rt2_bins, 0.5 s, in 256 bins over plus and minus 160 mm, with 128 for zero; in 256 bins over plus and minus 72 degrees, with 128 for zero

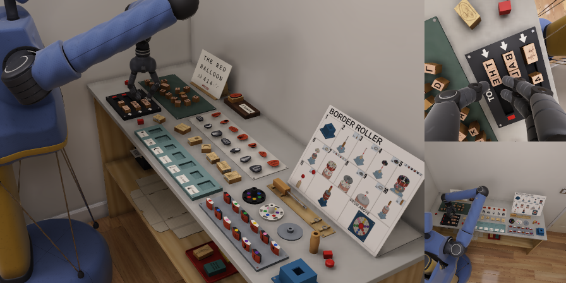R 516 116 51, -5 -3 -100, -97 24 4, 24, tips 0 -24 176, 15 23 178, -15 23 178. Base. Camera 147 -1937 1065, 27 81 -52, 95 -32 0

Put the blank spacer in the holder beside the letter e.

0 161 132 141 129 127 136 208 128 126 129 128 129 128 128 129 128 128 128 128
